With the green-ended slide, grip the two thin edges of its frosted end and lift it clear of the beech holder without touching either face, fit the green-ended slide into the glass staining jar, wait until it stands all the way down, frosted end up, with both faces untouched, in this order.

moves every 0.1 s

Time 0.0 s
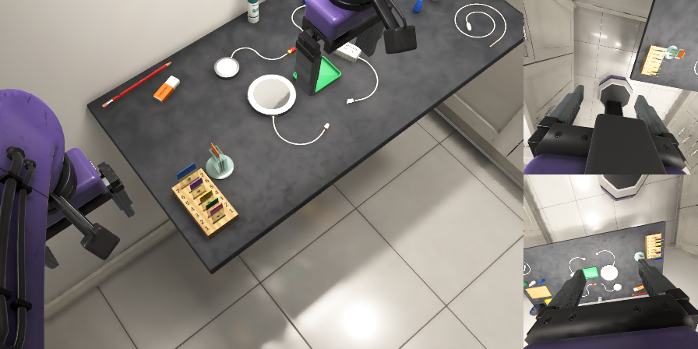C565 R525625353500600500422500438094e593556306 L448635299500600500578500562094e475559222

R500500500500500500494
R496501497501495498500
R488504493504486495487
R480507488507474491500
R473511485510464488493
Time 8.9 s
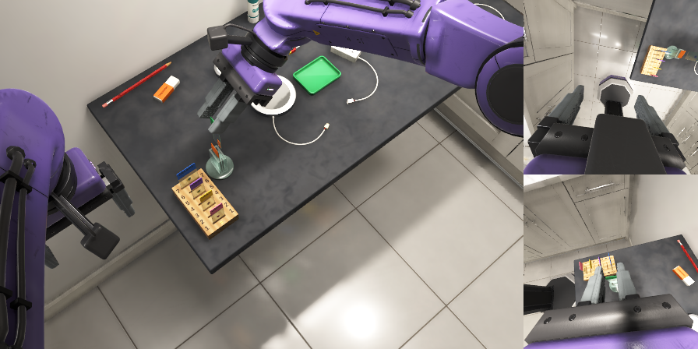C565 R479662354441570460443500582024e568591323 L448635299500600500578500562094e475559222

hold
R500501500500500499500
R500503500
R501505500500500498500
R501507500
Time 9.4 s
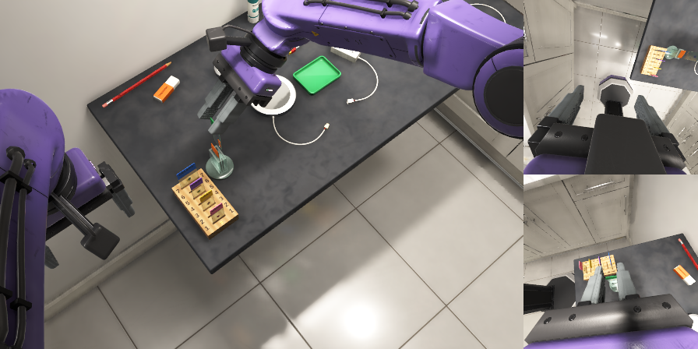C565 R479663354442571460443500582024e567591323 L448635299500600500578500562094e475559222

R500507500
R500508500
R500508500
R500508500
R500507500
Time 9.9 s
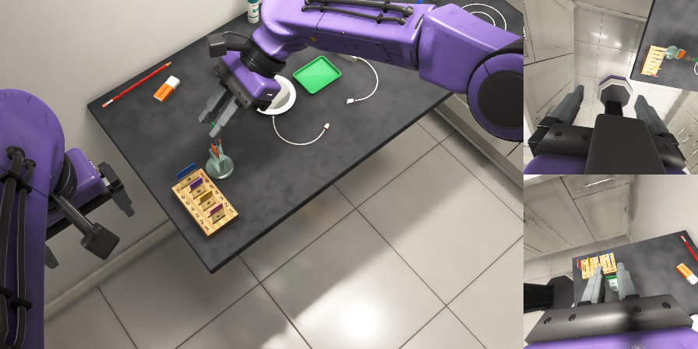C565 R479666354443572460443501582024e566593323 L448635299500600500578500562094e475559222

R500507500
R500508499
R500508499
R500508499
R500507500
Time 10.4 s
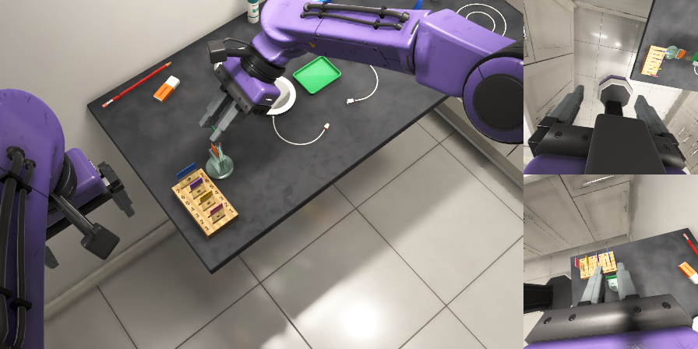C565 R479669354443572460443501582024e566595323 L448635299500600500578500562094e475559222

R500507500
R500508500
R500508500
R500508500
R500507500
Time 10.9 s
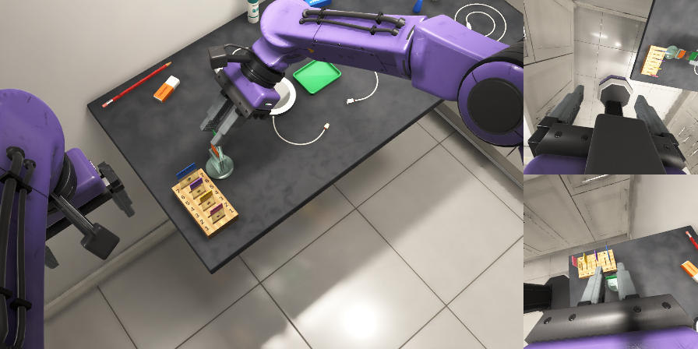C565 R479672354443572460443501582024e566597324 L448635299500600500578500562094e475559222

R500507500
R500508500
R500508500
R500508500
R500508500
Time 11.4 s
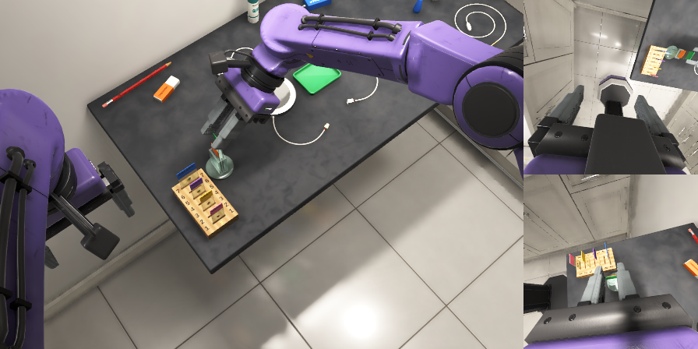C565 R479675354443572460443501582024e565599324 L448635299500600500578500562094e475559222

R500508500
R500508500
R501507500
R501507500
R500507500
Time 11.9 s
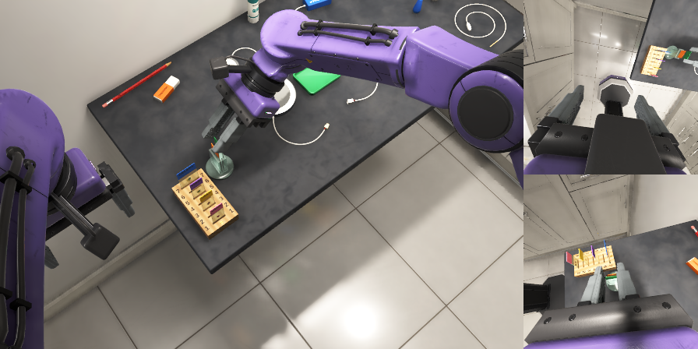C565 R479678354443572460443501582024e565601324 L448635299500600500578500562094e475559222

R500508500
R500508500
R500508500
R500507499
R500506499
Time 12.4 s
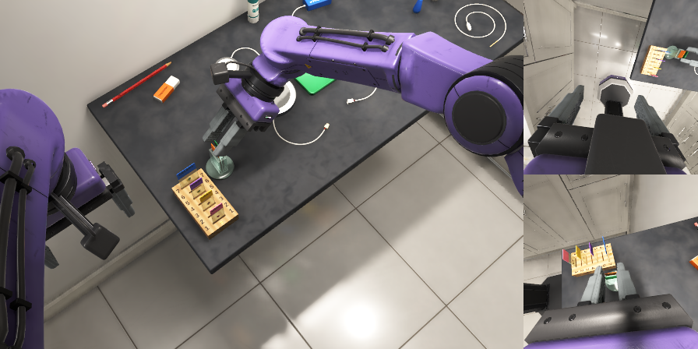C565 R479682354443572460443501582024e564604324 L448635299500600500578500562094e475559222

hold
hold
hold
hold
R500500500501500500514
R500500500501500500513
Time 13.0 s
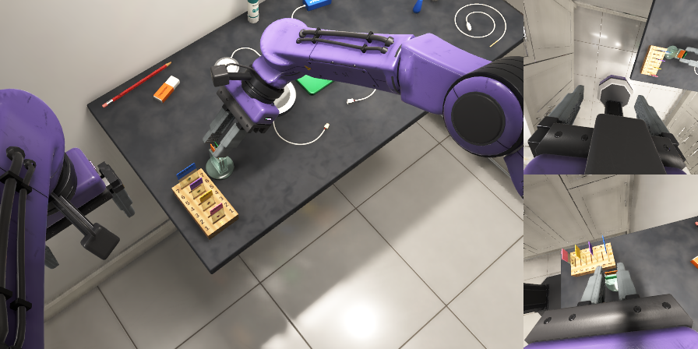C565 R479682354443572460443500582037e564604324 L448635299500600500578500562094e475559222

hold
hold
R501495500
R501487501
R504475503500500500532
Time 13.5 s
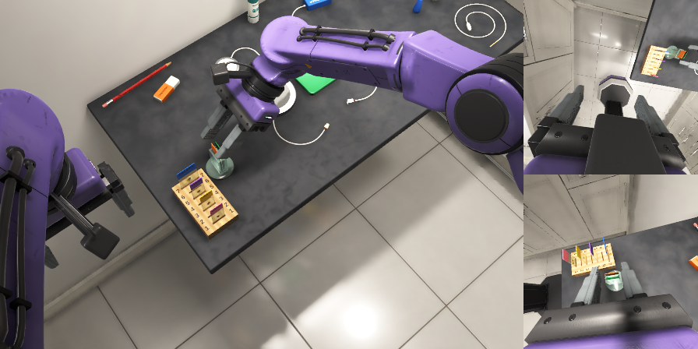C565 R479680354443572461443500582040e564603324 L448635299500600500578500562094e475559222

R507462505
R512453508500500500539
R517448511
R520452513
R519460513499500500500
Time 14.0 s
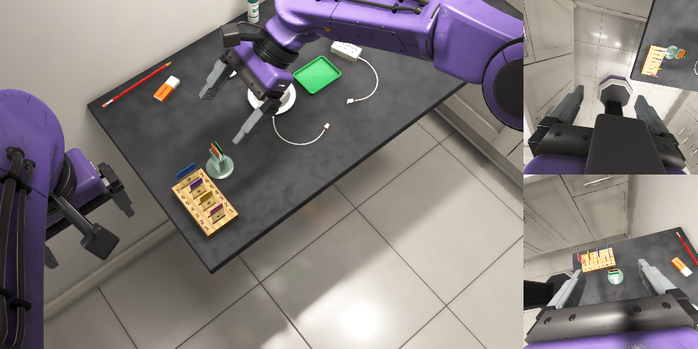C565 R484662358443572461444500583094e570591324 L448635299500600500578500562094e475559222

R515473510
hold
R504494503
hold
hold
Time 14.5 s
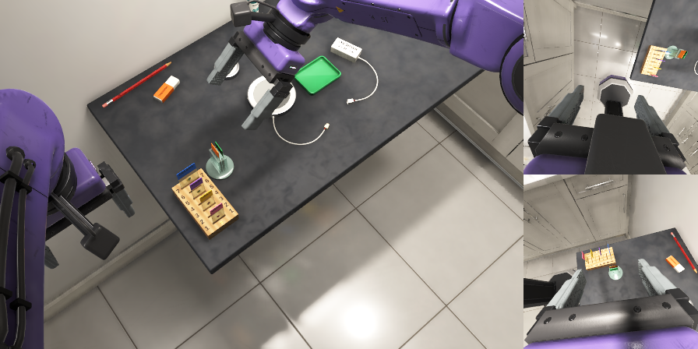C565 R487657360443572460444500583094e573588325 L448635299500600500578500562094e475559222

hold
hold
hold
hold
hold
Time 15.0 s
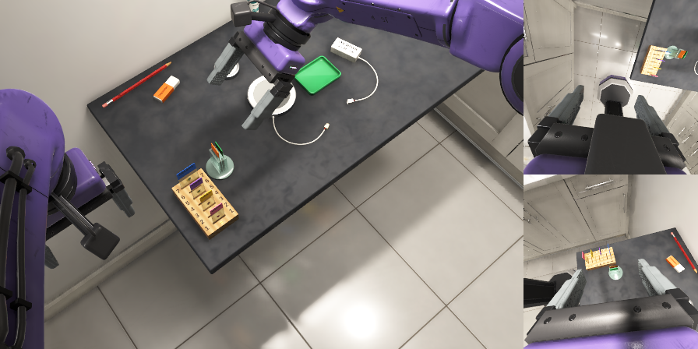C565 R487657360443572460443500582094e573588325 L448635299500600500578500562094e475559222

hold
hold
hold
hold
hold
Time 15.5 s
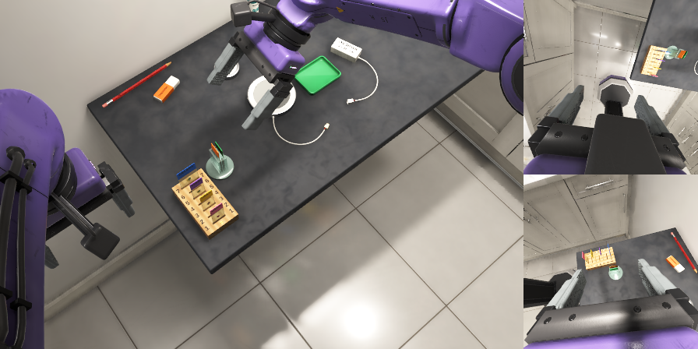C565 R487657360443572460443500582094e573588325 L448635299500600500578500562094e475559222

hold
hold
hold
hold
hold
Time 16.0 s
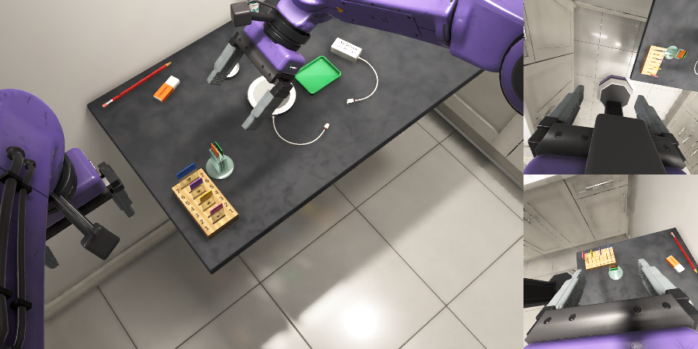C565 R487657360443572460443500582094e573588325 L448635299500600500578500562094e475559222

hold
hold
hold
hold
hold
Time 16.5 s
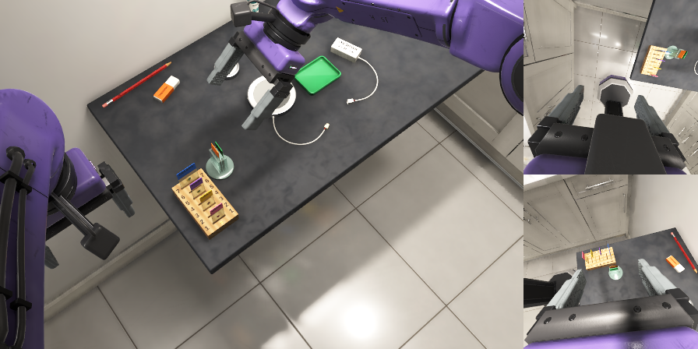C565 R487657360443572460443500582094e573588325 L448635299500600500578500562094e475559222

hold
hold
hold
hold
hold
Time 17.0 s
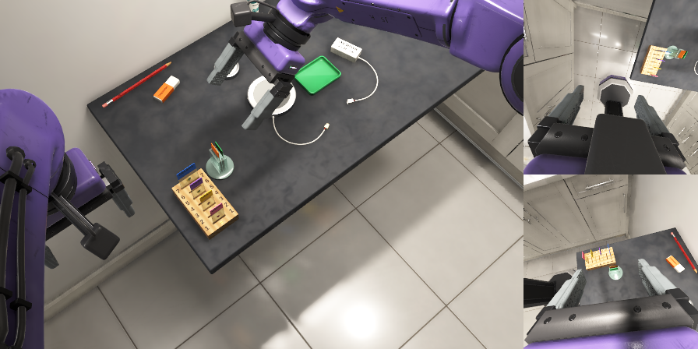C565 R487657360443572460443500582094e573588325 L448635299500600500578500562094e475559222

hold
hold
